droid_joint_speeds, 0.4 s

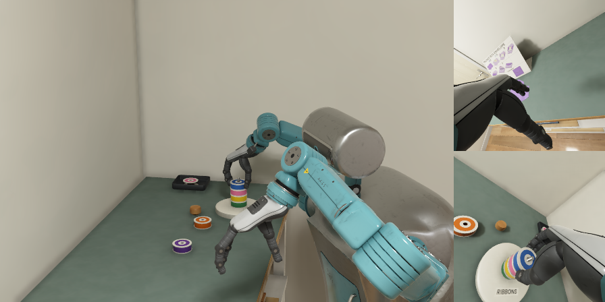R joints 112 137 -63 131 80 -89 46, 250 -581 94, 0 0 -100, 57 -82 0, 45, tips 14 16 124, 21 75 125, 4 77 125. L joints 147 44 -81 123 97 -98 80, 453 150 205, 0 0 -100, -100 0 0, 96, tips 15 12 123, 21 -106 124, 4 -106 125. Torso joints 123. Base. Camera 808 1217 773, -27 -92 -29, -96 28 -1

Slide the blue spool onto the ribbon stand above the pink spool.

[0.00, 0.00, 0.00, 0.00, 0.00, 0.00, 0.00, 0.48, -0.002, -0.041, 0.005, 0.000, 0.027, 0.003, -0.001, 0.019, 0.004, 0.00, 0.00, 0.00, 0.00, 0.00, 0.00, 0.00, 0.00, 0.000, 0.000, 0.000, 0.000, 0.000, 0.000, 0.000, 0.000, 0.000, 0.000, 0.000, 0.000, 0.000]
